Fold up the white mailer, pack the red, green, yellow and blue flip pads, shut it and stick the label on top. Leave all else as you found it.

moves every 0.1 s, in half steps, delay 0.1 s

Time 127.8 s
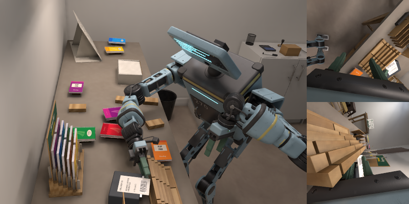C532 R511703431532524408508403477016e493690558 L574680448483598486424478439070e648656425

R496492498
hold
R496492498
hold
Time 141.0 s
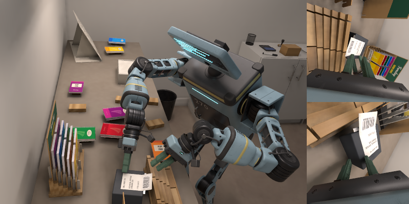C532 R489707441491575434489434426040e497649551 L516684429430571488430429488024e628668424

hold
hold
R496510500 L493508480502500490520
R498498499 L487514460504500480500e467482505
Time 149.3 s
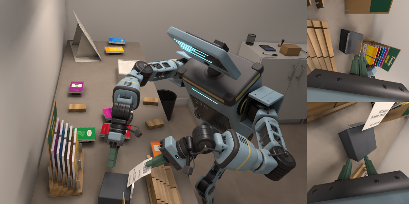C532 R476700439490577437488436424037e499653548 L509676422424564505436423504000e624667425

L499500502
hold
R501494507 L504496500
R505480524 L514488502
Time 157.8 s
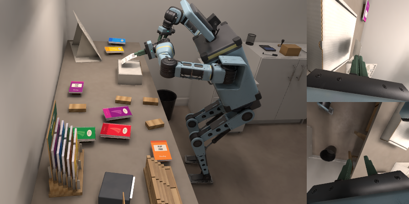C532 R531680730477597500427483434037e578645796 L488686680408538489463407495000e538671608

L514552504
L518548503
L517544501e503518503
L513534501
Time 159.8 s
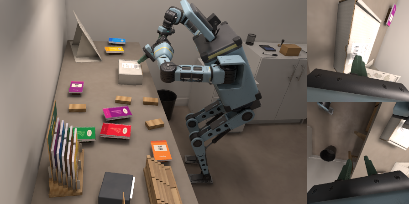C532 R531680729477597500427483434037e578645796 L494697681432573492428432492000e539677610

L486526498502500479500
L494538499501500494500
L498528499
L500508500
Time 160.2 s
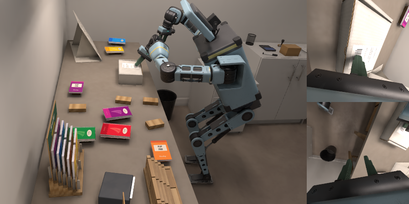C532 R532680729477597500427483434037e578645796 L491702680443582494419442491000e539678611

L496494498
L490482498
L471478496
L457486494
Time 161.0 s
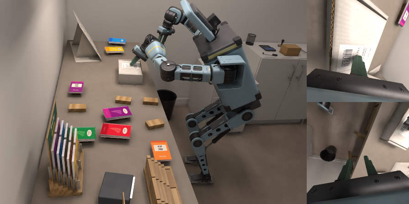C532 R532680729477597500427483434037e578645796 L483702679443582494419442491000e539676612

L493496497
L486482496
L469478496
L459488495
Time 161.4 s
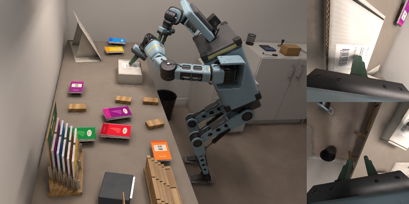C532 R531680729477597500427483434037e578645796 L480700679443582494419443491000e539675612

L461512494
L473530497
L486526498
L496510498
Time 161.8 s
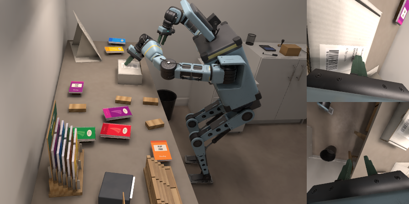C532 R532680729477597500427483434037e578645796 L473702678443582494419442491000e539675614

L496488498
L496468498
L498468499
hold
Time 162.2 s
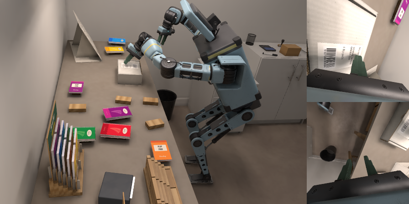C532 R531680730477597500427483434037e578645796 L473698678443582494419443491000e539673615

L502498501
hold
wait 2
L500498500
hold
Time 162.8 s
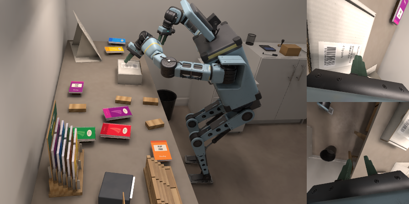C532 R531680729477597500427483434037e578645796 L473697678443582494419443491000e539672615

hold
hold
L509482499
L519462495500500500540e497476488
L538444477500500500540
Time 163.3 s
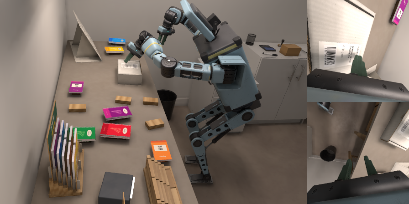C532 R531680730477597500427483434037e578645796 L474696678443582494419443491000e539671615

L552438455500500500540
L560444432501500498540e494482423
L565452415501498498540e500460400
L566458407500498500540e509436382
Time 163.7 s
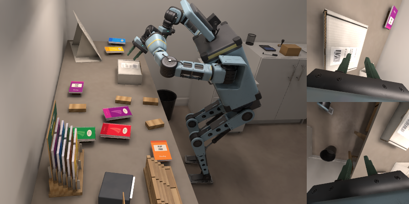C532 R531680730477597500427483434037e578645796 L485682667443582494419443491056e538664598

L565460410501500498540e520422389
Re500500500 L552472431499500497532e524432414
L535478454e523448442
L517492477e513476471
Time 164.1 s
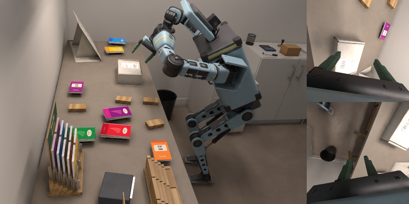C532 R531680729477597500427482434037e578645796 L497675651442581494419442491107e541652581

L506496492501500498500
hold
hold
hold
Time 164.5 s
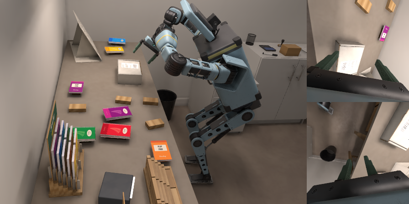C532 R531680730477597500427483434037e578645796 L499674648443582494419442491110e543649578

hold
hold
hold
hold
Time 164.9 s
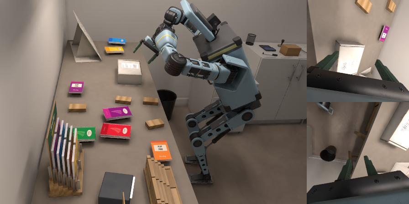C532 R531680730477597500427483434037e578645796 L499674648443582494419442491110e543649578

hold
hold
hold
hold
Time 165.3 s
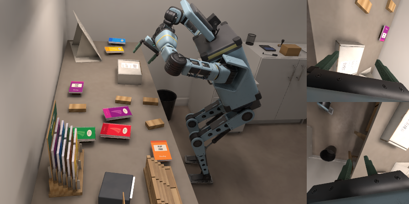C532 R531680729477597500427483434037e578645796 L499674648443582494419442491110e543649578

done
